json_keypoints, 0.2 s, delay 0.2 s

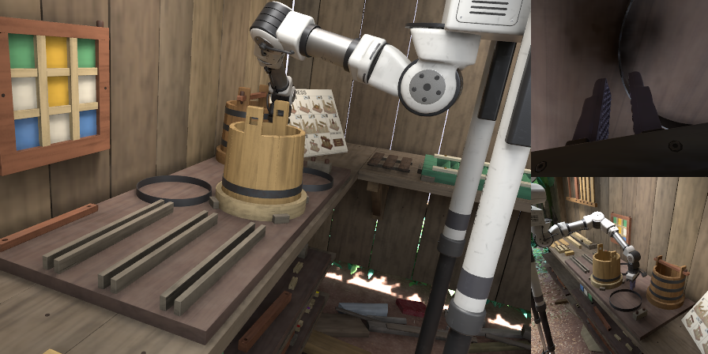R 650 -389 74, 6 3 -100, -92 -38 -6, 19. Base. Camera 277 889 430, 28 -92 -29, -94 -32 10
{"arm": {"points": [642.6, -392.1, 193.9, 667.6, -381.4, 75.4, 631.7, -396.3, 72.9]}, "base": [0.0, 0.0, 0.000]}

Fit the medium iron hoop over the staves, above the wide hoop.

{"arm": {"points": [641.7, -391.5, 169.3, 666.9, -380.9, 50.8, 631.0, -395.8, 48.2]}, "base": [-0.1, 0.0, 0.000]}
